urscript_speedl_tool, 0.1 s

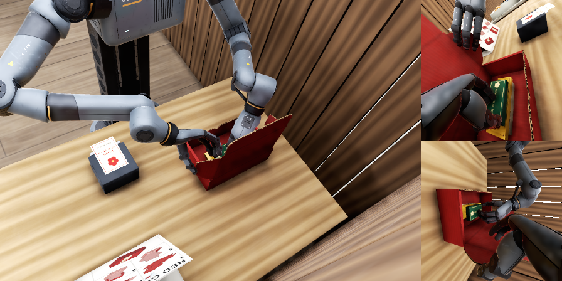R 108 883 480, 57 65 -51, 65 1 76, 66, tips 17 2 123, 27 85 125, 6 85 124, -16 84 121. L 225 984 610, 1 100 0, 38 -1 92, 34, tips 17 -22 124, 26 -72 125, 6 -73 124, -15 -72 121. Base. Camera 1055, 12 84 52, 99 -14 0

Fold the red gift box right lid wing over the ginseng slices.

speedl(in_tool([0.007, 0.116, -0.020, 0.47, -0.01, 0.39]), a=5) # right
rq_move(127) # right
set_thumb([0.001, 0.010, 0.004]) # right
set_index([0.000, 0.000, 0.000]) # right
set_middle([0.000, 0.000, 0.000]) # right
set_ring([0.000, 0.000, 0.000]) # right
speedl(in_tool([0.000, 0.000, 0.000, 0.00, 0.00, 0.00]), a=5) # left
rq_move(162) # left
set_thumb([0.000, 0.000, 0.000]) # left
set_index([0.000, 0.000, 0.000]) # left
set_middle([0.000, 0.000, 0.000]) # left
set_ring([0.000, 0.000, 0.000]) # left
set_base([0.000, 0.000, 0.00])
